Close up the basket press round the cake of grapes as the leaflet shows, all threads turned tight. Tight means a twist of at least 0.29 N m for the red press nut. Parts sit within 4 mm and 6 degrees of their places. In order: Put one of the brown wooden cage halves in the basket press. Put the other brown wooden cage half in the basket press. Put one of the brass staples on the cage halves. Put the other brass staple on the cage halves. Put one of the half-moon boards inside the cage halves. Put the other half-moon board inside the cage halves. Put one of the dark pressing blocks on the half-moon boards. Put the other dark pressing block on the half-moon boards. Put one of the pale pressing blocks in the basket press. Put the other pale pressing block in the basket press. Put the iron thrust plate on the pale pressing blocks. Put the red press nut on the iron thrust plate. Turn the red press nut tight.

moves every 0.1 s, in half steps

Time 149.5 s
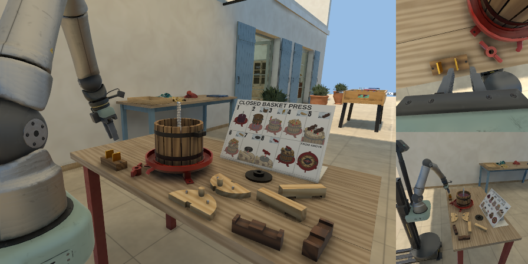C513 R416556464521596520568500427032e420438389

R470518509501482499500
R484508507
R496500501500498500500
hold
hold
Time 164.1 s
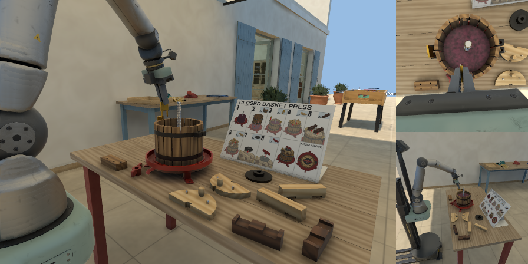C513 R471521459519595524577500436005e434430366

R597500471
R595500472
R594502473
R587508475
R561522480
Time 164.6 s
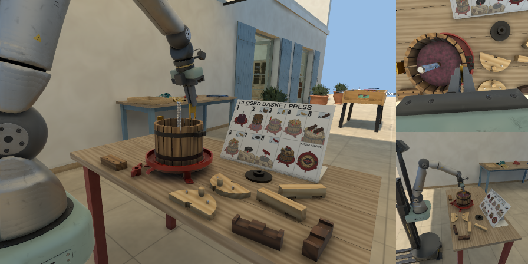C513 R495521453519595524577500436005e442431366

R534532489500500497500e527508505
R514536497
R504534499500500500500
R497520500
hold
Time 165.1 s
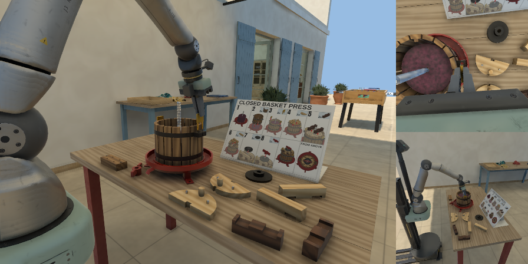C513 R501530450520595523577500437005e447433368

hold
hold
R500500500
R500504500
R501508501
R501510501
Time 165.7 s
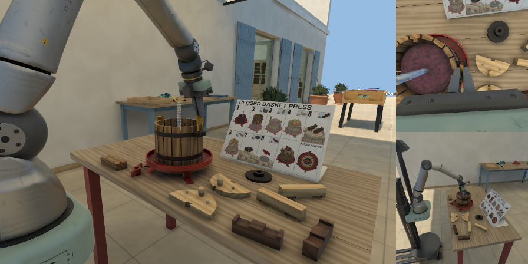C513 R502531451520595523577500437005e448433369

R500510500
R500510500
R500508500
R500510500
R500514500
R500500500
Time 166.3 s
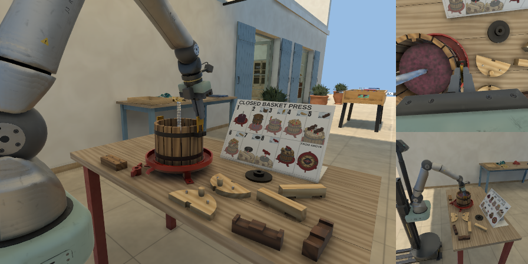C513 R502533451520595523577500437005e448434369

hold
hold
hold
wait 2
R500490500500498500500
R500484500
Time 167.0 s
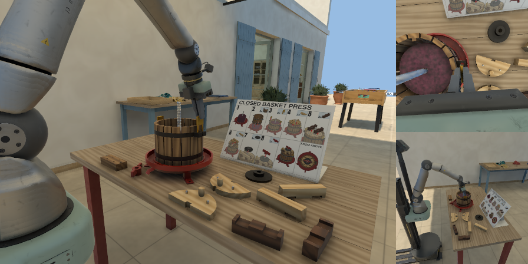C513 R501532451519595523577500437005e448434369

R500488500
hold
R500498500
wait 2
R500502500
R500506500501502501500
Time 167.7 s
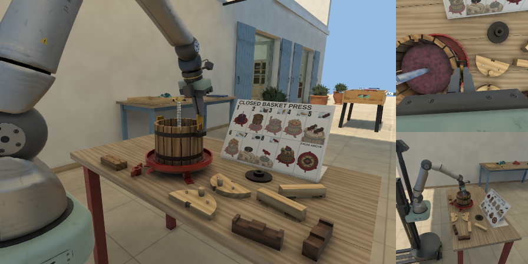C513 R502530451519595524578500437005e447433368

R500508500
R500506500
R500506500
R500506500
R501504499
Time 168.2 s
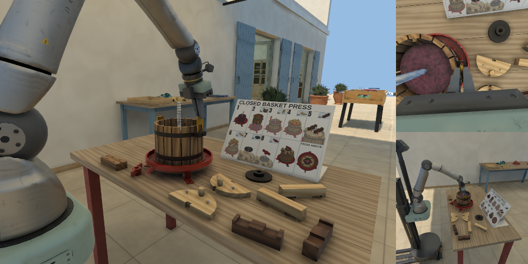C513 R502532451519595524577501437005e448434369

hold
R500500500
R500500503
R497502503
hold
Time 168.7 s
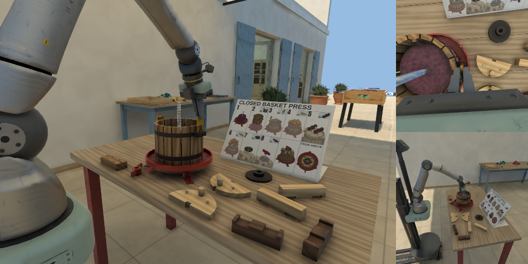C513 R502533451519595524577501437005e448434369

R497500497
R499502496
R500506497499500501500
R500508500
R499510499
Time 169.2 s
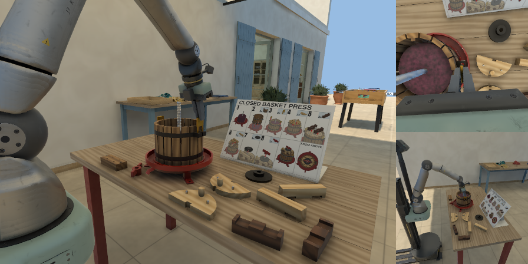C513 R502534451519595524577501437005e448434369

R499512499
R499512499
R499510501
R499508501
R499510501
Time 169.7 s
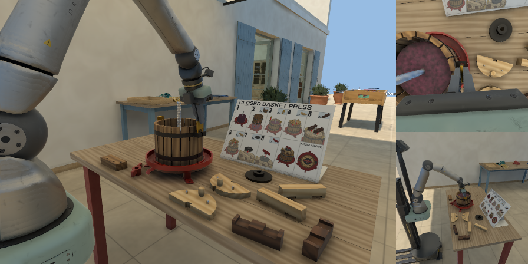C513 R502537451519595524577500437005e449435370

R500510500
R500508500
R500504500
hold
hold
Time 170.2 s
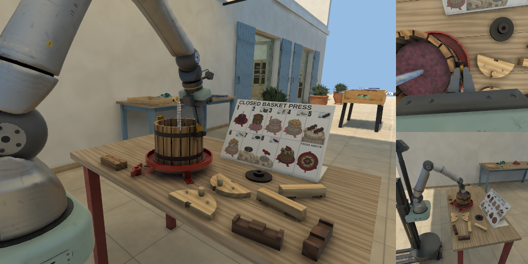C513 R502539451519595524577501437005e450435371

R500498500500500500515
hold
hold
hold
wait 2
R500480497500500500530
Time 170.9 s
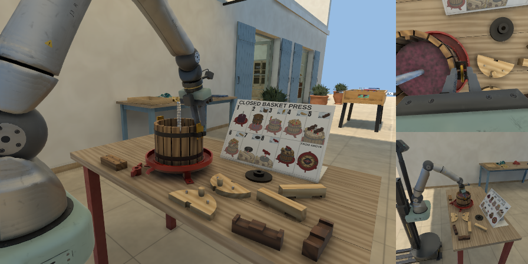C513 R501538451519595524577501437020e450435371

R502462493
R510464473500502500500
R522482451500504500500
R528510434500504500500
R528538428500504500500
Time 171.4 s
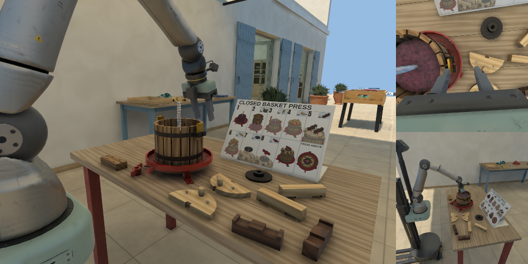C513 R506533441519595523576501435050e447432364

R528566434500506500500
R524584444
R521590449499504499500
R519586454
R515574461500502500500
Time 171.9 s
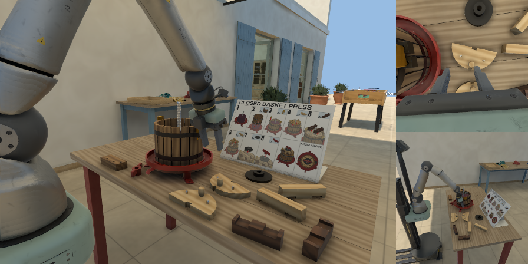C513 R512555425521595522573500432050e456435365

R513562468500502500500
R510546476
R507532485500502500500
R503516492
R500504497
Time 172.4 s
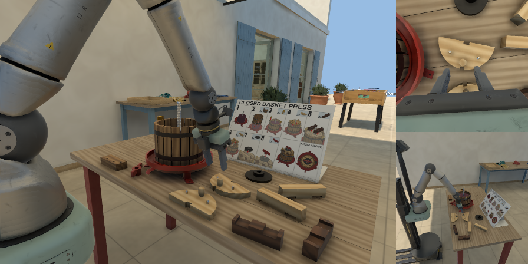C513 R515566419521595522572500431050e463439367

hold
hold
R504518504
R507536507
R510544510500502500500
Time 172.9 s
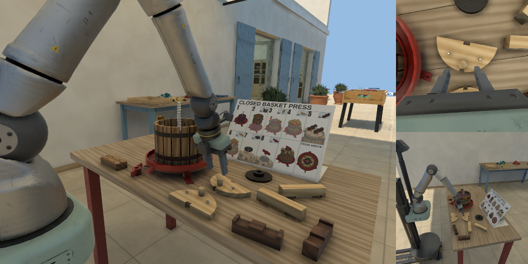C513 R516572420521595522572500431050e465441369

R511544509
R510544510
R510540507
R507530507
R506522506
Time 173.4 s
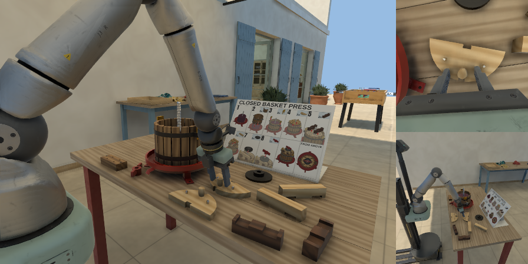C513 R518582422521595522572500430050e472448376

R503512503
hold
hold
R499500499500500500460
R500500500500500500460
R500500500500500500460
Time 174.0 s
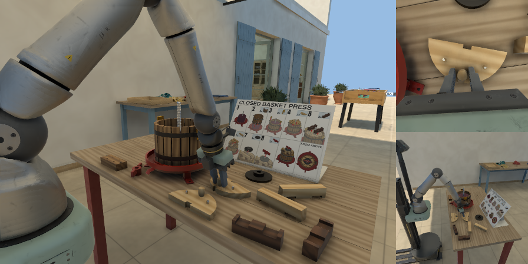C513 R518583422521595522572500430019e473450377

R500500500500500500481
R500496500
R500484500
R500468500
R500462500
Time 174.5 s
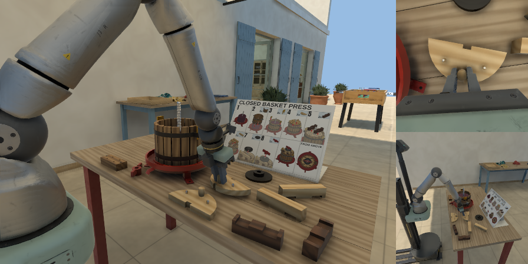C513 R518580422521595522572500430018e471448375

R500466500
R500478500
hold
hold
hold
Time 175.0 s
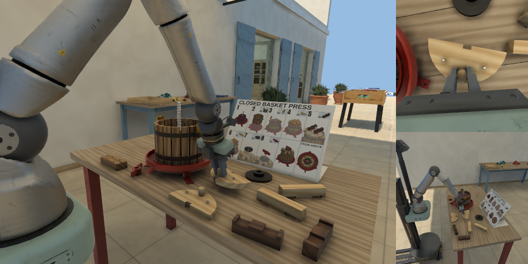C513 R518575422521595522572500430018e469445373

R494476500
R489452500499498499500
R483428500
R480410500500498500500
R477400500501496501500
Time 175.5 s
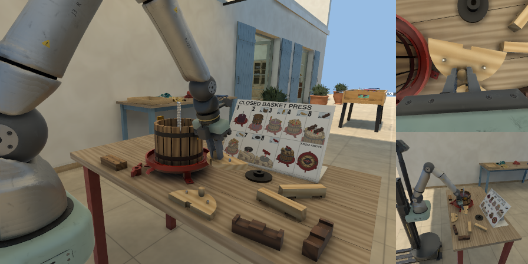C513 R515560422521595522572499431018e459437366

R477400500
R477402500500496500500
R473402501500496500500
R463410505500494500500
R450424509500492500500
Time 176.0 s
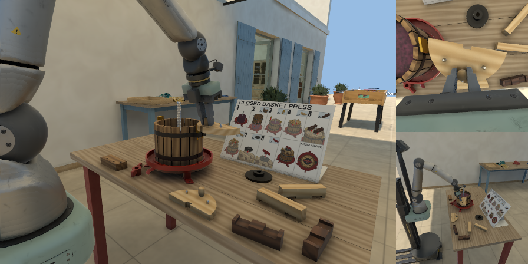C513 R506530423520595523576500435018e440428355

R430450517500490500500
R415476524500486500500
R410492537500484500500
R411502546500484500500
R418506556500484500500
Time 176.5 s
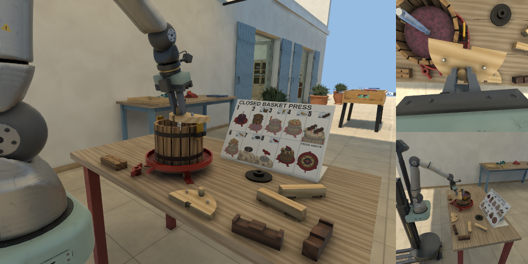C513 R482526432517595525584499446018e428426352

R424506565500484500500
R434506572501484501500
R445508575501486501500
R466512569500490500500
R488516559500494500500
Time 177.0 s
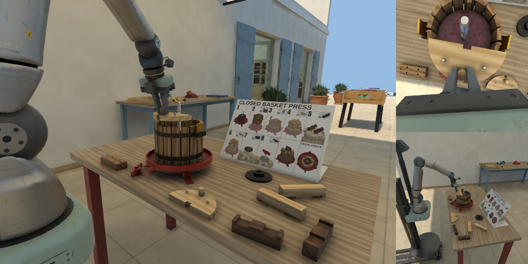C513 R468528450514595527590500456018e433428360

R506518541
R516518526503498500500e532512522
R511510512
R504502504
hold
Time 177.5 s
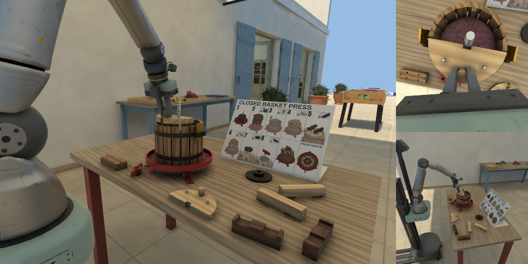C513 R470532457513595528591500458018e440430365

hold
hold
R501498501
R504500504
R504502504
R501504501
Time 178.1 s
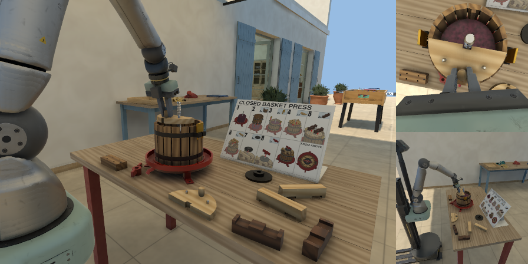C513 R471532458513595528591500458018e440431366

R500508500
R500510500
R500510500
R501510499
R501510499
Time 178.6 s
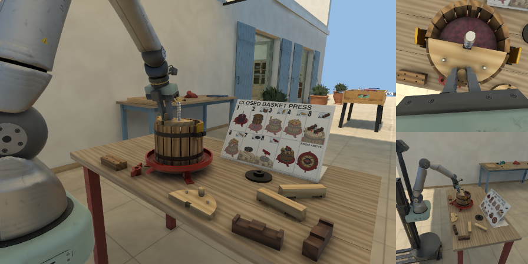C513 R471535457513595528591500458018e441431367

R500508500
R499508499
R499508499
R500508500
R500508500
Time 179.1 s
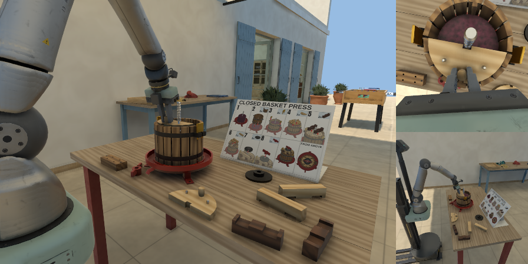C513 R471538457513595528591500458018e442432368

R500510500
R500510500
R500510500
R500510500
R499510501
